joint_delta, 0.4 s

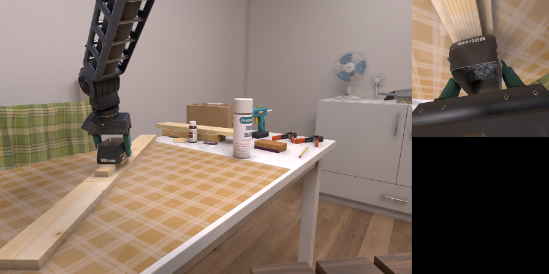R joints -55 61 -24 68 8 41 47, 885 527 59, 33 -5 -94, 13 99 0, 71. Camera 61 359 274, 97 -13 -21, -13 -99 0

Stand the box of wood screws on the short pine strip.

R501501501499500500499539
